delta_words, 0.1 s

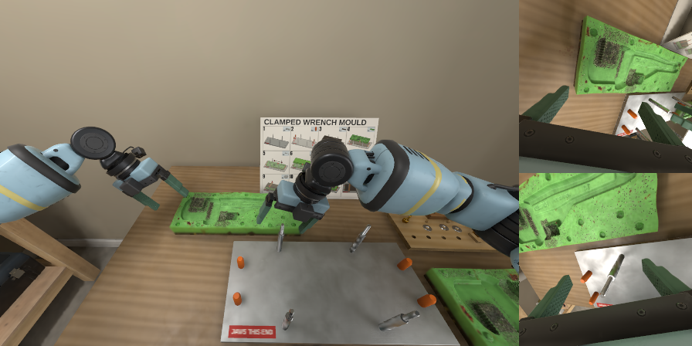R 58 386 258, -35 94 -1, 94 35 -1, 110. L -261 377 332, 49 87 0, 87 -49 0, 110. Base. Head 0 40. Camera 511, 0 64 76, 100 0 0

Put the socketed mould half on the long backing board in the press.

R right 32 up 5 away 41 tipaway 1 tipleft 5 L up 1 tipaway 0
